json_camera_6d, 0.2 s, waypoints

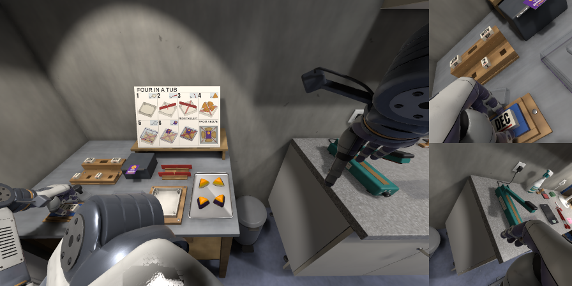R 264 47 304, 0 80 60, 73 -40 55, 96, tips 15 -12 123, 21 106 124, 4 106 125, -13 107 122, -28 104 102. L -538 239 535, -1 82 58, 3 58 -82, 12, tips 16 -27 124, 16 -63 125, 6 -45 63, -10 -42 56, -22 -42 51. Base. Camera 550, 0 -80 -60
{"right": {"position": [0.264, 0.047, 0.304], "rotation": [-0.680, -0.437, 0.589, 0.734, -0.405, 0.546], "gripper": 0.096, "thumb": [0.015, -0.012, 0.123], "index": [0.021, 0.106, 0.124], "middle": [0.004, 0.106, 0.125], "ring": [-0.013, 0.107, 0.122], "little": [-0.028, 0.104, 0.102]}, "left": {"position": [-0.538, 0.239, 0.535], "rotation": [1.000, -0.003, 0.029, 0.025, 0.576, -0.817], "gripper": 0.012, "thumb": [0.016, -0.027, 0.124], "index": [0.016, -0.063, 0.125], "middle": [0.006, -0.045, 0.063], "ring": [-0.010, -0.042, 0.056], "little": [-0.022, -0.042, 0.051]}, "base": [0.000, 0.000, 0.000]}

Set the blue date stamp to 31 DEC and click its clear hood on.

{"right": {"position": [0.263, 0.047, 0.304], "rotation": [-0.680, -0.437, 0.589, 0.734, -0.405, 0.546], "gripper": 0.096, "thumb": [0.015, -0.012, 0.123], "index": [0.021, 0.106, 0.124], "middle": [0.004, 0.106, 0.125], "ring": [-0.013, 0.107, 0.122], "little": [-0.028, 0.104, 0.102]}, "left": {"position": [-0.538, 0.238, 0.533], "rotation": [1.000, -0.004, 0.029, 0.026, 0.574, -0.818], "gripper": 0.013, "thumb": [0.016, -0.025, 0.124], "index": [0.016, -0.065, 0.125], "middle": [0.006, -0.045, 0.063], "ring": [-0.010, -0.042, 0.057], "little": [-0.021, -0.042, 0.052]}, "base": [0.000, 0.000, 0.000]}
